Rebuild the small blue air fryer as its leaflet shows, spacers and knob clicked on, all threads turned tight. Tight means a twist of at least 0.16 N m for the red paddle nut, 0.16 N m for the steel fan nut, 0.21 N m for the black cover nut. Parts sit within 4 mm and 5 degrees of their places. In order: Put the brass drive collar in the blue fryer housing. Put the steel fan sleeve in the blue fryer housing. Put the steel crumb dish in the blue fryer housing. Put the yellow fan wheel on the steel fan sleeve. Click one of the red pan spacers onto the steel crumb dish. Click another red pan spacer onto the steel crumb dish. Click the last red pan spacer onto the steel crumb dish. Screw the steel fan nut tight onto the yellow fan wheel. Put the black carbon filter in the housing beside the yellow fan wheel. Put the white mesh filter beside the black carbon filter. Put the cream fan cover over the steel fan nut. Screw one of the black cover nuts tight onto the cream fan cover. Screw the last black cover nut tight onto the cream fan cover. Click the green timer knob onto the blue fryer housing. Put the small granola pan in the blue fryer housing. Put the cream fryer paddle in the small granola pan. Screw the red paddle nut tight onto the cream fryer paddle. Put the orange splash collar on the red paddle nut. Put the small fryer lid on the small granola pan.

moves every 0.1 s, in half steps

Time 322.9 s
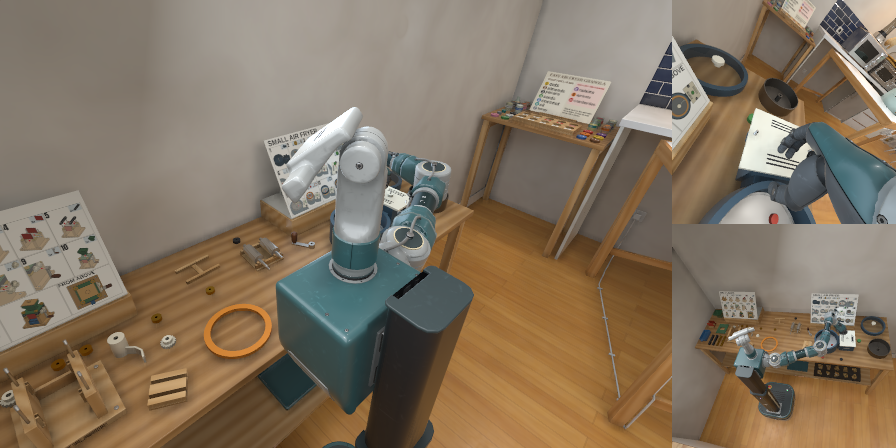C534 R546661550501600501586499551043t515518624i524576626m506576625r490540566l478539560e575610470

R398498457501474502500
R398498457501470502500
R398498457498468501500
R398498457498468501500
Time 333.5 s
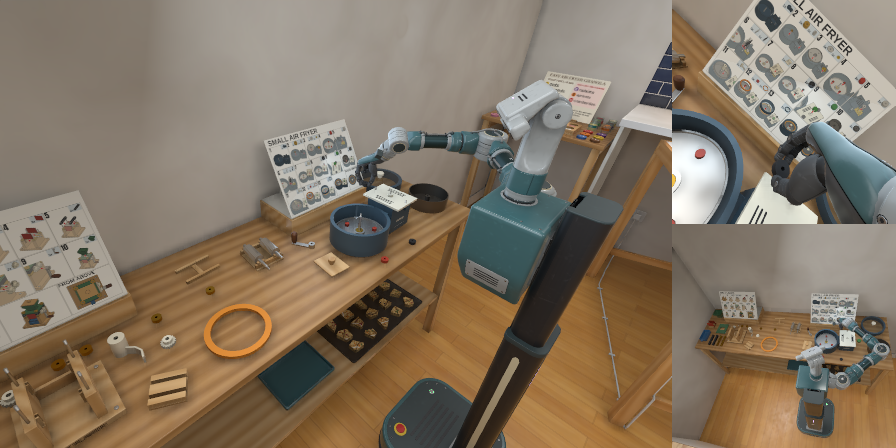C534 R541661562499600499418500557019t515528624i524560626m506563626r490543556l478542551e643609544

B494468500
B495472500
B496477500
B496482500
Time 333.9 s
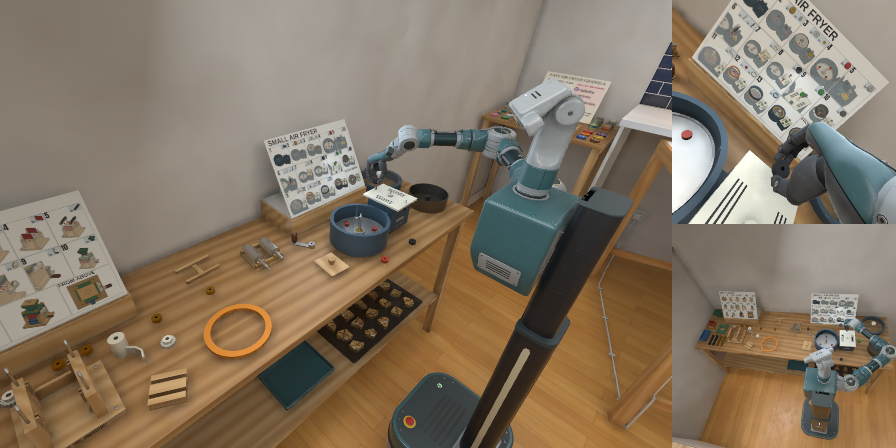C534 R550661569499600499418500557019t515528624i524560626m506563626r490543556l478542551e653609551

B497487500
B498491500
hold
hold
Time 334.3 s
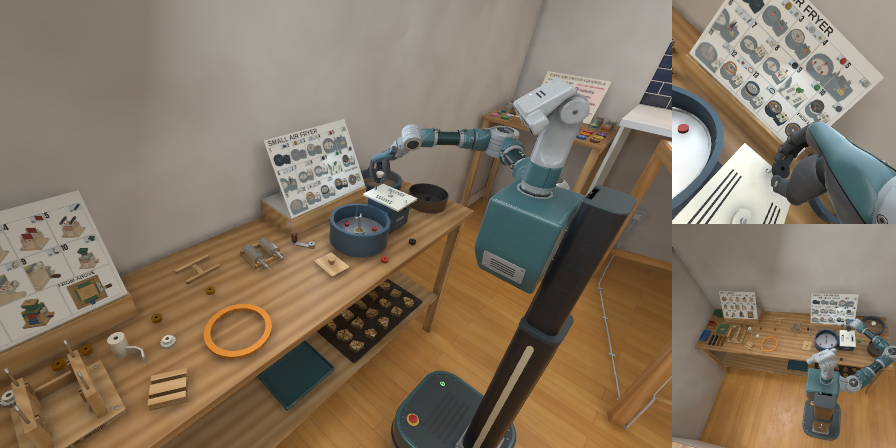C534 R553661571499600499418500557019t515528624i524560626m506563626r490543556l478542551e656609554

Rt501512497m500494497
hold
hold
hold
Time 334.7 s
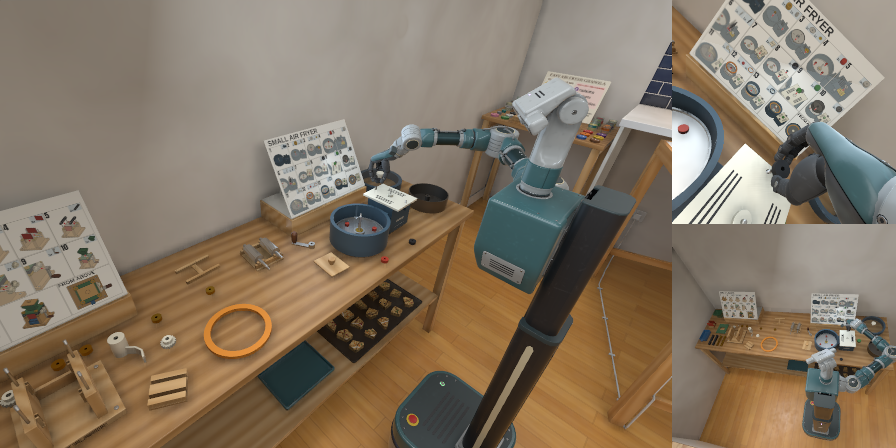C534 R552661570499600499418500557019t515528624i524560626m506563625r490543556l478542551e656609554

R498502496
R498506496
R498508496
R498508496502500499500
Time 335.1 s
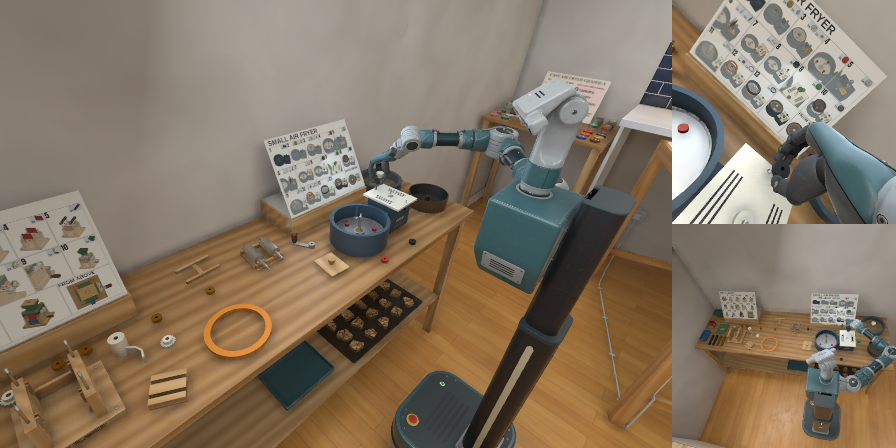C534 R552662570500600499418500557019t515528624i524560626m506563625r490543556l478542551e656610554

R498508496
R498508496503500501500
R499508498
R499508498
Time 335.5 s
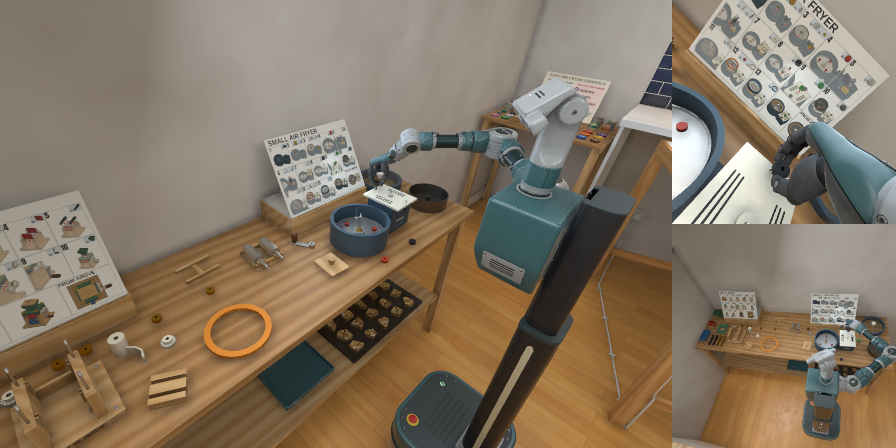C534 R552664571499600500418499557019t515528624i524560626m506563625r490543556l478542551e656610554

R499508498
R498508496
R498506496
R500506496
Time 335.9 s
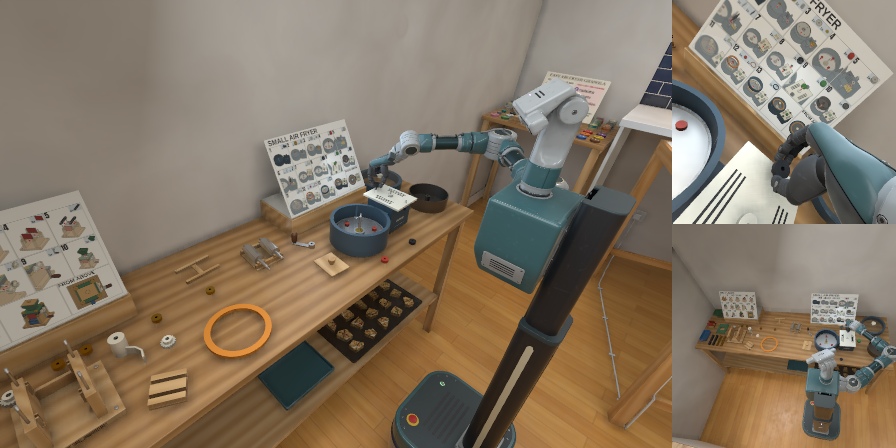C534 R552666571499600500418499557019t515528624i524560626m506563625r490543556l478542551e655611554

R500508496
R501510497
R501508497
R501508497
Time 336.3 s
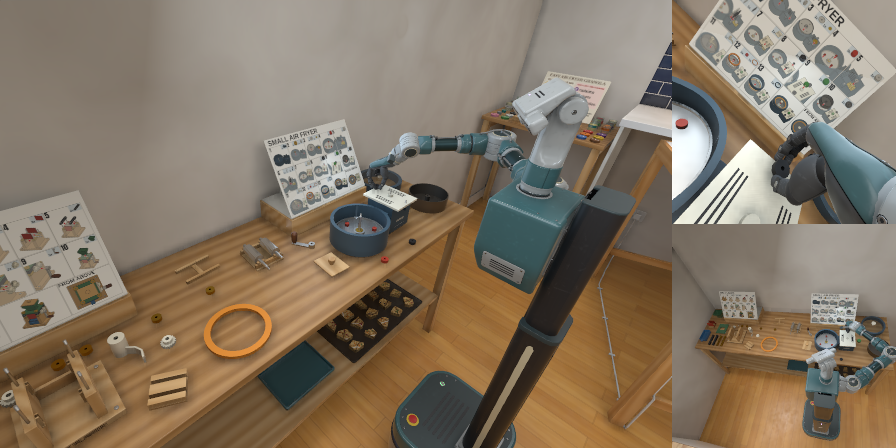C534 R552668570499600500418499557019t515528624i524560626m506563625r490543556l478542551e655612554

R501498497
hold
hold
Rt502512497
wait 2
R503498497t501510497i499494498m500495498
R505498496501500497500t500504499i500498499m500498499
R498498486t500499500i499500500m500501500
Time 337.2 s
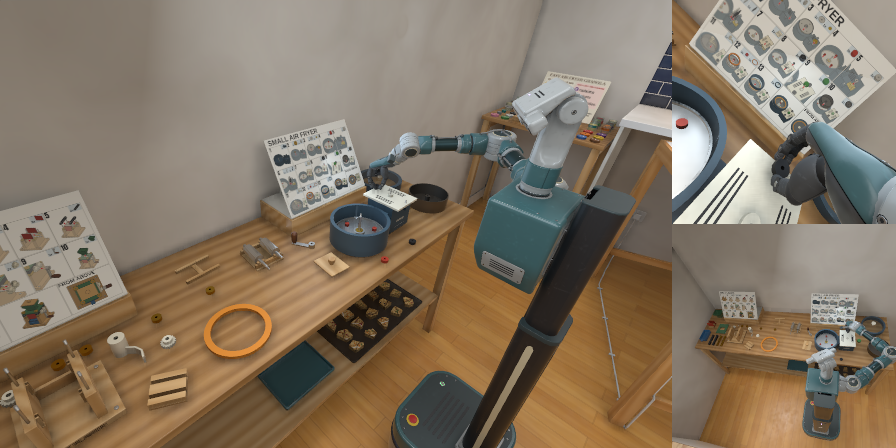C534 R552668570500600500418500557020t515528624i524561626m506564625r490543556l478542551e656612554

R491498473t500498500i499500500
R501498459t500497500i500501500m500501500
R512500456t500496500i500503500m500500499
R515500479t500495500i500506500m500498498
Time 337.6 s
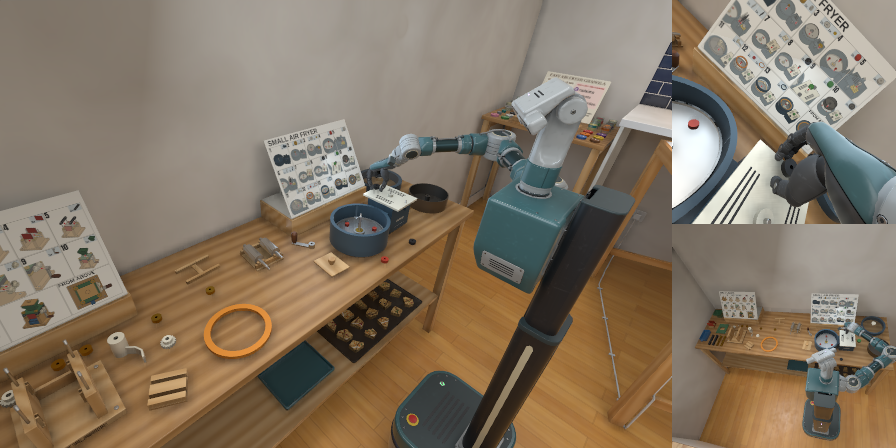C534 R552667565500600501417500556027t515526624i524562626m507573627r490543556l478542551e656612554

R513500510i500509500m500497498r500500503l500500503
R514500524t500499500m499495497r500499504l501498505
R522500528500502500500r500498507l500499503
R524500527m498492497r500499504l501498505
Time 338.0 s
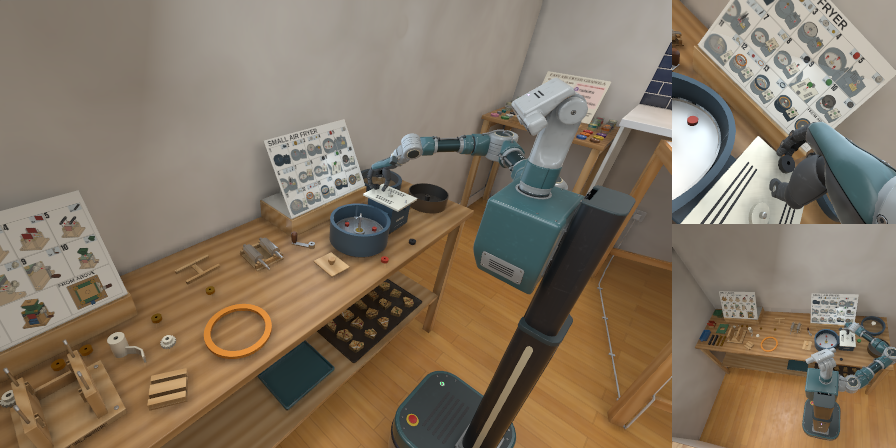C534 R554667568500600500417500556037t515523624i524571626m507578626r490542560l478540555e658613554

R522500523m499490497r500500503
R526500517i499495499m499491498r500500502
R523500514i498491499r500500502l500500502
R484500519i498489498m500501501e477494501
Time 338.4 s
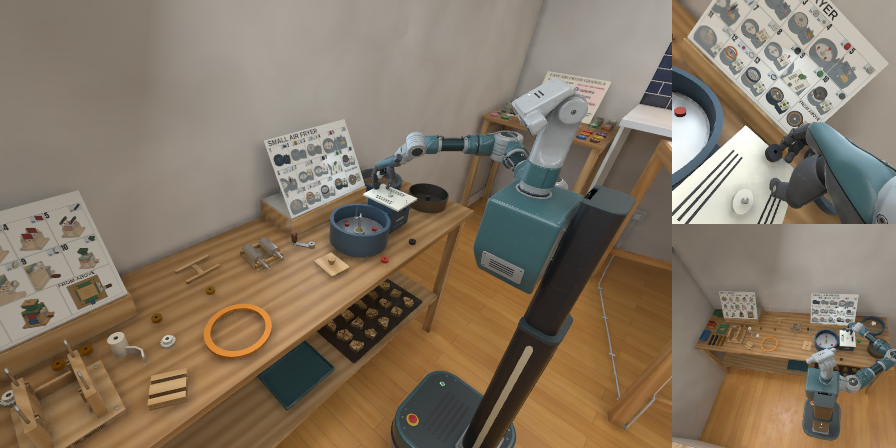C534 R559667573500600500418500557035t515523624i525578626m505567623r490541564l479539559e662613554

R445500520i498488498m501503502r500499501l500500501
R445498503t500500501i499495499m501504502r500499501
R476500484i500501501
R492498475i501504501m500501500r500499501
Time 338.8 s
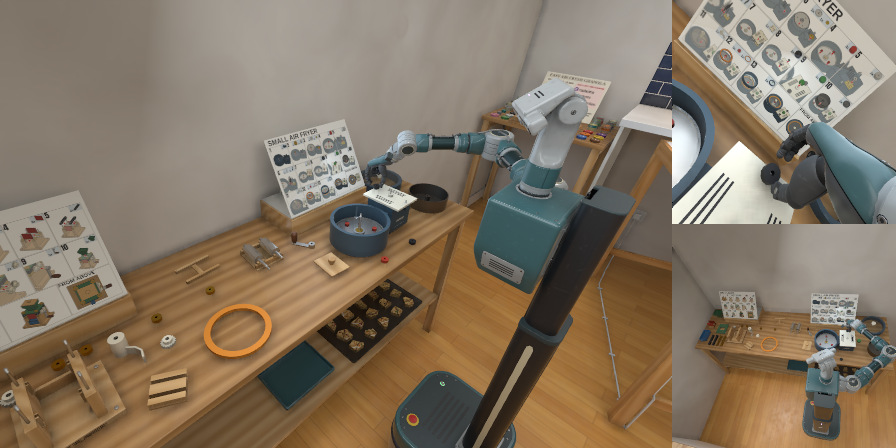C534 R551668575501600500418500557034t511521624i523567625m506571625r490541565l479539560e654612554

R489498472t505503500
R479498474t506503500
R479498476t507505500
R506500461t507508499
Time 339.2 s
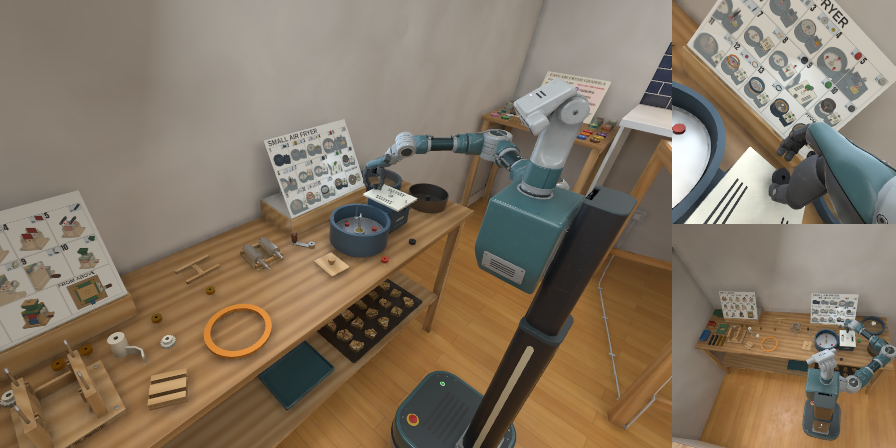C534 R548668570500600500418500557039t515517625i524571626m506571625r490540566l479539560e651612554

R537500448t504509499
R540498471t500502499
R522496506t498499500
R514500524t497498500
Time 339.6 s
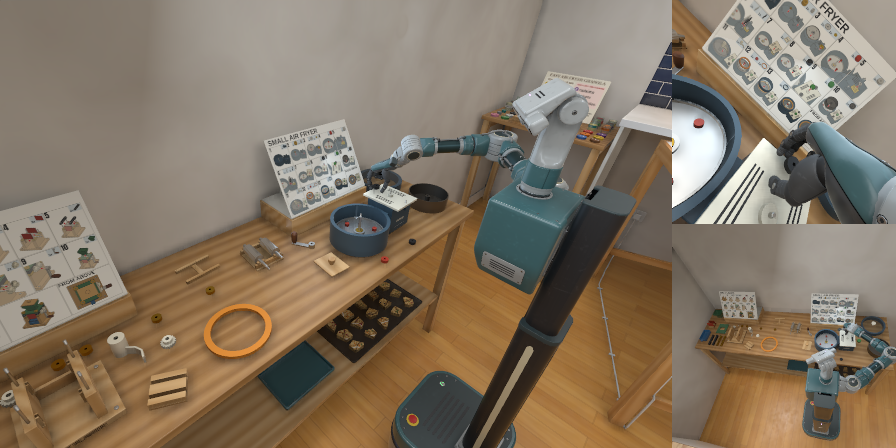C534 R553667565499600501417499556034t517525624i524571626m507576626r490540566l479539560e656613554

R519502527m499493499e517498500
R523502525t499499500m499492498e517498500
R522500523m499490498e513496499
R528500521m499489497
